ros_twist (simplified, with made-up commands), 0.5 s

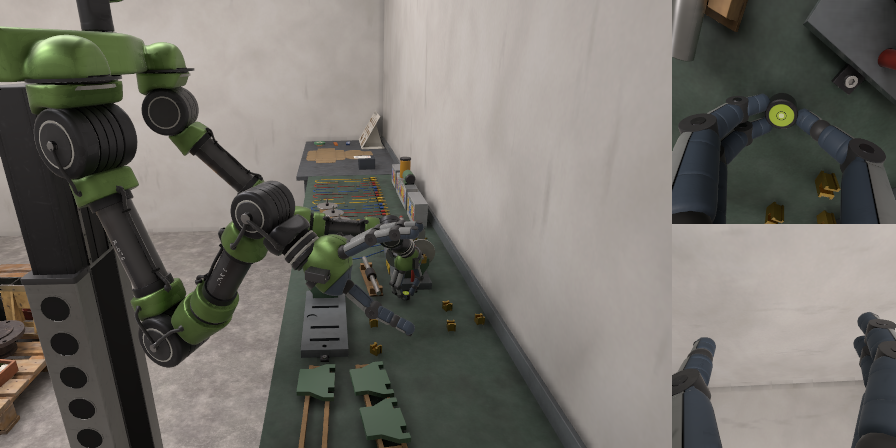R 602 -462 1312, 91 -42 -2, 2 -1 100, 126, tips 0 -75 146, 12 74 147, -12 74 147. L 729 265 888, 0 0 -100, 87 50 0, 21, tips 0 19 145, 12 -21 147, -12 -17 146. Base. Camera 507 -1017 1600, 0 94 -35, 100 -1 -2

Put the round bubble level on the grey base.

right_twist: {linear: {x: 0.000, y: 0.000, z: 0.000}, angular: {x: 0.00, y: 0.00, z: 0.00}}
right_gripper: {position: 0.126}
right_thumb: {thumb_x: 0.000, thumb_y: 0.000, thumb_z: 0.000}
right_index: {index_x: 0.000, index_y: 0.000, index_z: 0.000}
right_middle: {middle_x: 0.000, middle_y: 0.000, middle_z: 0.000}
left_twist: {linear: {x: 0.000, y: 0.000, z: 0.080}, angular: {x: 0.00, y: 0.00, z: 0.00}}
left_gripper: {position: 0.006}
left_thumb: {thumb_x: 0.000, thumb_y: 0.000, thumb_z: 0.000}
left_index: {index_x: 0.000, index_y: 0.000, index_z: 0.000}
left_middle: {middle_x: 0.000, middle_y: 0.000, middle_z: 0.000}
cmd_vel: {linear: {x: 0.000, y: 0.000}, angular: {z: 0.000}}
